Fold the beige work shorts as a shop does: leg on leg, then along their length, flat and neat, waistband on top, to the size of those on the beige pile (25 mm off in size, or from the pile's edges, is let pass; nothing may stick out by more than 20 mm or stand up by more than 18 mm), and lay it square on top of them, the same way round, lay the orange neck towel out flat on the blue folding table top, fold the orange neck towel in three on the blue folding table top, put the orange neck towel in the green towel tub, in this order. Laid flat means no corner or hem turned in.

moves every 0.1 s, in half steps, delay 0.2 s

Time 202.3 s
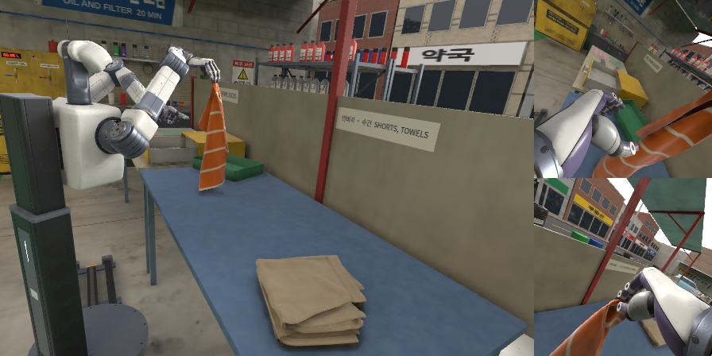C518 R437500634556583505581447476000t514537625i522550626m505553627r487548622l472549609e408493558 L403543613572534560564500423069t515495624i521411625m504411626r487410621l472408608e329501614

L526516525505502496500t500490500i500507500r500505500l500504500e509484482
L528518528503502495500i500505500m500506500r500505500l500504500e511494488
L533520530503502495500t500497500i500505500m500505500r500505500
L535520533503502495500t500498499i500502499m500502499
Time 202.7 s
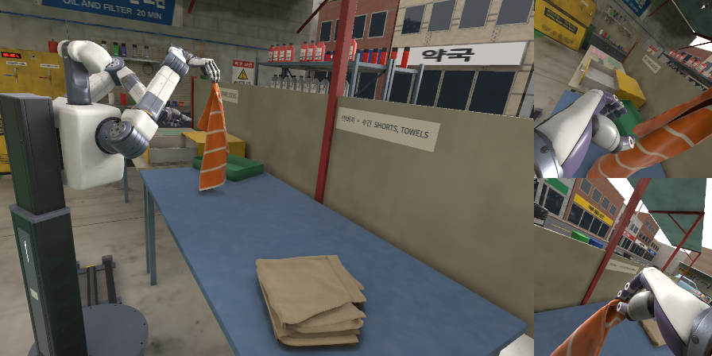C518 R437500634556583505581447476000t514537625i522550626m505553627r487548622l472549609e408493558 L406546616573531561564500423044t515483625i521424625m504424626r487424621l472423609e331499612

L538518534505502496500t501487497i500508498m500504498e518532516
L537516532t500495499i500503500m500502499e516544526
L537516532t501489498i500505500m500504500e514552530
L534514529t499506502i500496501m500499501e512552527
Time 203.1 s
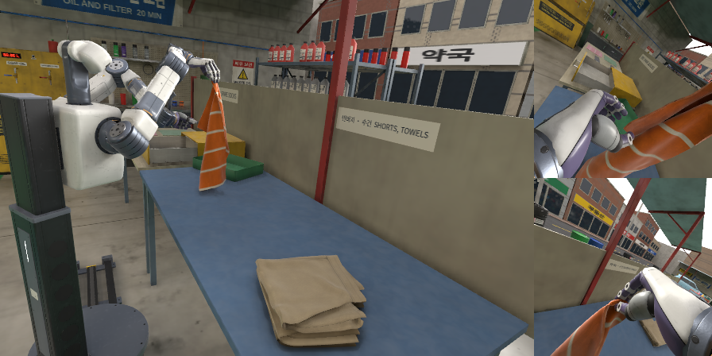C518 R437500634556583505581447476000t514537625i522550626m505553627r487548622l472549609e408492558 L414549623575526560563500422029t515474624i521431624m504429625r487429621l472427609e334502612

L532510526e511548522
L528508521e510540518
L522506518e507528512
L513504510
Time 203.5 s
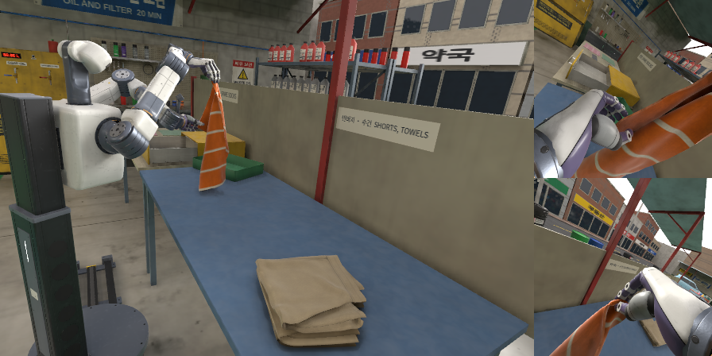C518 R437500634556583505581447476000t514537625i522550626m505553627r487548622l472549609e408493558 L421552629575526560563500422027t515473624i521431625m504431625r487429621l472427609e337513617

Lt500501500
hold
hold
hold
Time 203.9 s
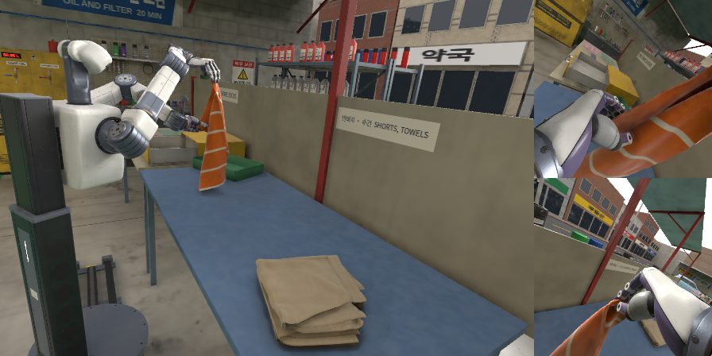C518 R437500634556583505581447476000t514537625i522550626m505553627r487548622l472549609e408492558 L424553632575526560563500422031t515476625i521429625m504430625r487429621l472427609e338516619

hold
hold
hold
hold
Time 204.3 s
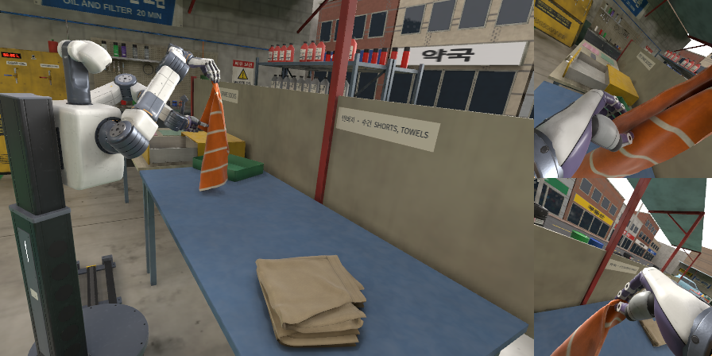C518 R437500634556583505581447476000t514537625i522550626m505553627r487548622l472549609e408492558 L424553632575526560562500422031t515476625i521429625m504430625r487429621l472427609e338516619

hold
hold
hold
hold
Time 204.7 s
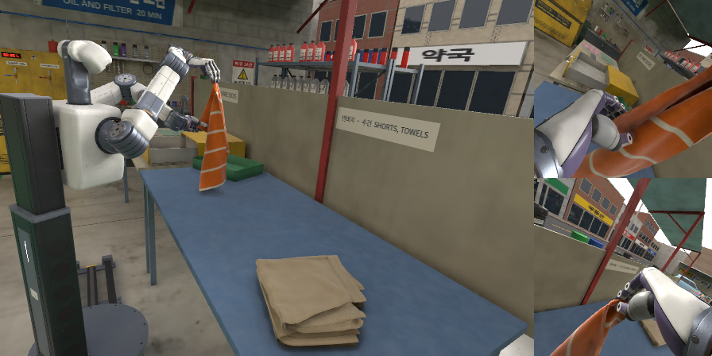C518 R437500634556583505581447476000t514537625i522550626m505553627r487548622l472549609e408492558 L424553632575526560562500422031t515476625i521429625m504430625r487429621l472427609e338516619

hold
hold
hold
hold
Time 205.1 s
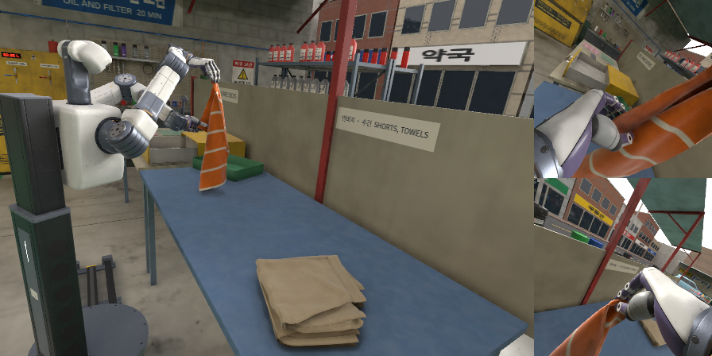C518 R437500634556583505581447476000t514537625i522550626m505553627r487548622l472549609e408492558 L424553632575526560562500422031t515476625i521429625m504430625r487429621l472427609e338516619

L502500499t500494500i500504500m500505500r500504500l500505500
hold
L503500497t500494500i500504500m500505500r500504500l500505500e501508504
Lt500495500i500504500m500505500r500504500l500505500e501514507
L500500497t500495500i500504500m500505500r500504500l500505500
Lt500495500i500505500m500505500r500504500l500506500
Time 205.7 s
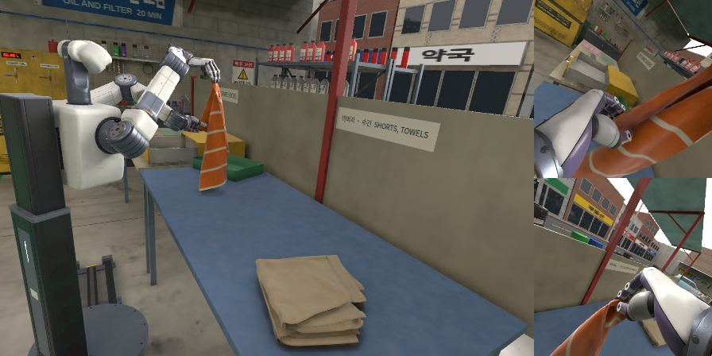C518 R437500634556583505581447476000t514537625i522550626m505553627r487548622l472549609e408492558 L424553631575526560562500422021t515471625i521433625m504435625r487433621l472432609e338517619

L502500496t500495500i500505500m500505500r500504500l500506500e500506503
Lt500495500i500505500m500505500r500504500l501506500e501516507
Lt500494500i500505500m500505500r500504500l501506500
Lt500494500i500505500m500505500r500505500l500506500
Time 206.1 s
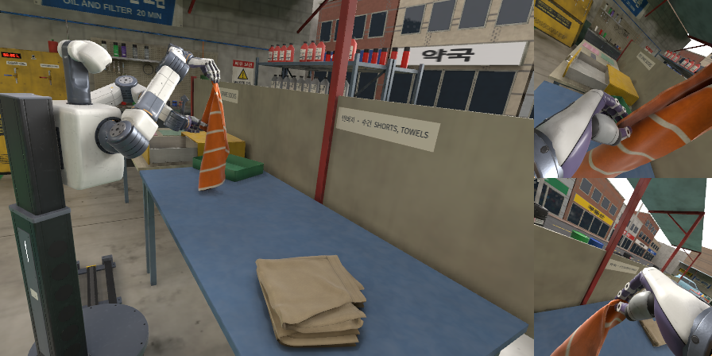C518 R437500634556583505581447476000t514537625i522550626m505553627r487548622l472549609e408492558 L424553631575526560562500422011t515466625i521438625m504440625r487438621l472438609e339518620

Lt500494500i500505500m500505500r500505500l500505500
L500500500t500493500i500506500m500506500r500505500l500506500
Lt500492499i500507499m501507499r500505500
Lt500496498i500509498r500505500
